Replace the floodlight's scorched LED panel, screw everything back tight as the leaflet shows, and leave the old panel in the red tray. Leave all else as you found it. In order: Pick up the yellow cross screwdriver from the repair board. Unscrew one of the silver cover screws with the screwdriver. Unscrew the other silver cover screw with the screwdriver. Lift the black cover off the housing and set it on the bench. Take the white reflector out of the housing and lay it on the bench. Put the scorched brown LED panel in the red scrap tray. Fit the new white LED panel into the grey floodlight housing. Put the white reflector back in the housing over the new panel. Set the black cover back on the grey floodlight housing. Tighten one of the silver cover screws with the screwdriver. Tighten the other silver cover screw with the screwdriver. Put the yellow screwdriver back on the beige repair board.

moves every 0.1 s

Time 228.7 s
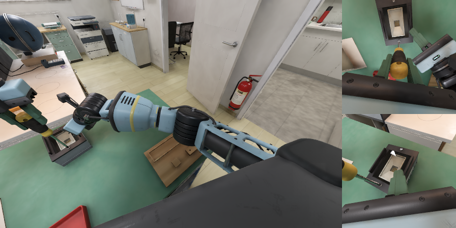C547 R396595322423563509512500599000e514568304 L395568304500600500593500537033e369515232 E482547

L498504499500560500500e497507499
L498504500500559499500e497508499
L497504500500558499500e498507501
L498504501500557499500e498506500
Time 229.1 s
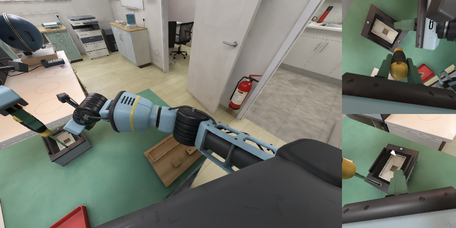C547 R396595322423563509512500599000e514568303 L394567304500600500588500452033e369517232 E482547

L498504501500557499500
L498504501500558499500
L498504502500557499500
L499504502500557499500e499505501
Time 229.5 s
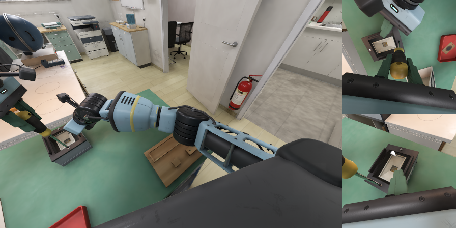C547 R396595322423563509512500599000e514567303 L393567305500600500522500402033e368520233 E482547

L499504502500557499500e500502502
L500504502500558499500
L500504502500559499500
L501504502500560499500
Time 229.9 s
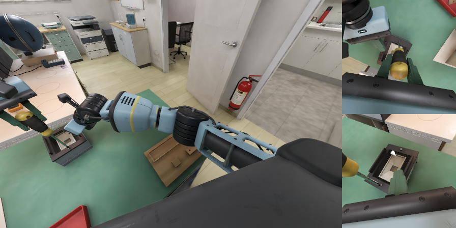C547 R396596322423563509512500599000e514568303 L393568305500600500449500414033e368522234 E482547

L501504502500560499500e499505502
L501501501500541499500e501501502
L500497501500511500500
L500496500500481500500
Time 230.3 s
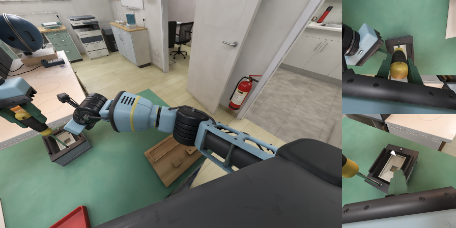C547 R396595322423563509512500599000e514568303 L394567306500600500413500450033e368523234 E482547

L499496499500458500500
L499499498500446500500e501494498
L499500498500443500500
L500500498500442500500
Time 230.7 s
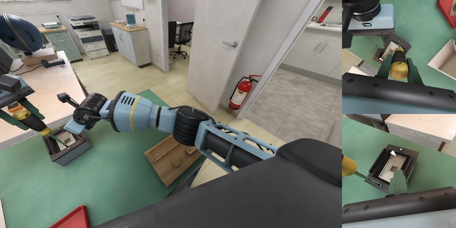C547 R396595322423563509512500599000e514567303 L393567305500600500475500403033e368521233 E482547

L500500498500442500500e501494498
L501500498500442501500
L501500498500442501500
L502500499500442500500
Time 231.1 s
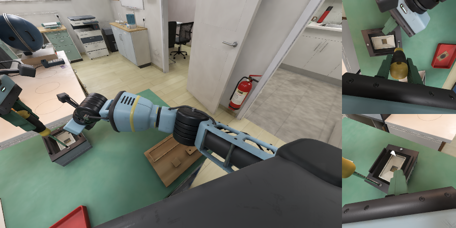C547 R396595322423563509512500599000e514567303 L394567304500600500558500419033e368519232 E482547

L501500499500442500500e502494500
L502500500500442501500
L502500500500442501500
L502499500500442500500e502493499
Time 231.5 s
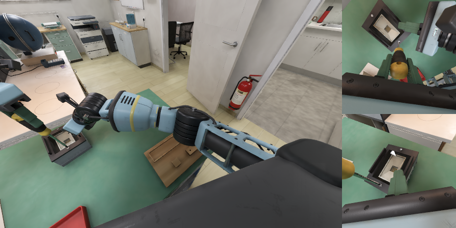C547 R396595322423563509512500599000e514567303 L395566304500600500600500493033e369517232 E482547

L502500500500442500500
L502500501500442501500
L502501501500442501500
L501500502500442501500e503492499
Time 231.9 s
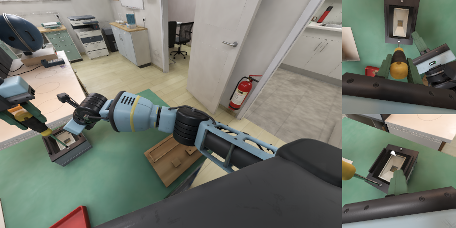C547 R396595322423563509512500599000e514567303 L395567304500600500577500564033e370515232 E482547

L501500502500442500500
R501504500 L500499502500442500500
R501509500 L499499502500442501500e504491500
R501513500 L500500502500442501500
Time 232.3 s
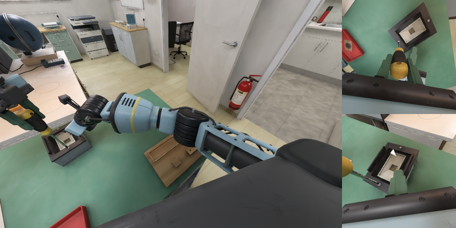C547 R396597322423563509512500599000e514568303 L395566305500600500489500599033e371511232 E482547

R501510501 L500500501500442501500
R500507501 L499500501500457500500
R500506500 L499499501500480500500
R500506499 L500500500
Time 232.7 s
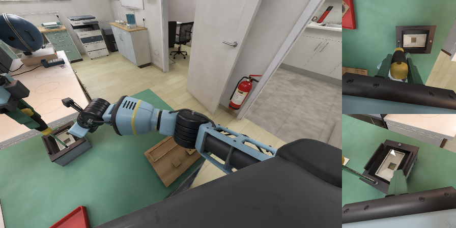C547 R396600322422562509512500599000e514570303 L395566306500600500442500582033e372509233 E482547

R500507500
R501508500
hold
hold
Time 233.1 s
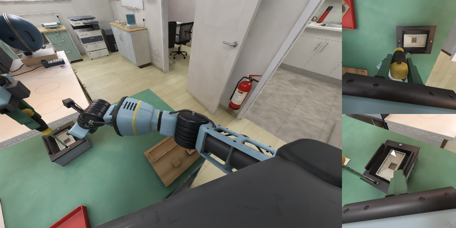C547 R396600322422561509512500599000e514571303 L395566306500600500442500582033e372509233 E482547

R500508502
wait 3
R501508501
L498500501
hold
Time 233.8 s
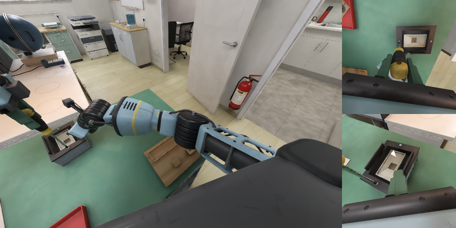C547 R396600322422561509512500599000e514571303 L395566306500600500443500582033e372509233 E482547

L499500501
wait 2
L500500501
L501501501500502500500
L501504501
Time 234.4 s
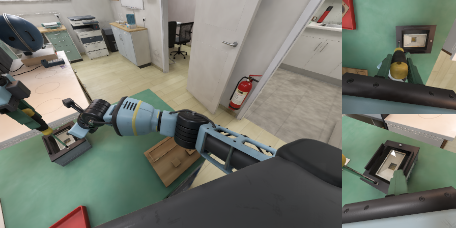C547 R396600322422561509512500599000e514571303 L395567306500600500444500583033e372509233 E482547

L500506501500506499500
L500505500500525499500e498502498
L500505499500545499500e497505499
L500504499500555499500e496508499
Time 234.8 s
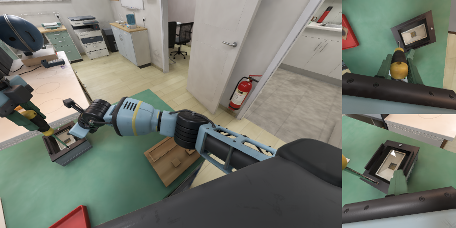C547 R396601322422561509512500599000e514571303 L395568306499600500487500599033e372510233 E482547

L499504499500556499500e496509500
L498504499500556498500e495509497
L498504499500557499500e495509497
L498504499500557499500e496509499
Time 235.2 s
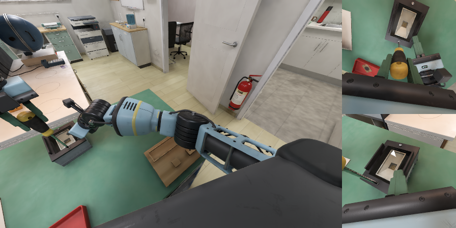C547 R396600322422561509512500599000e514571303 L395567305499600500565500576033e370513233 E482547

L498504500500557499500e496508498
L498504500500557499500e497508500
L497504500500557499500e497507499
L497504501500557499500e497507499
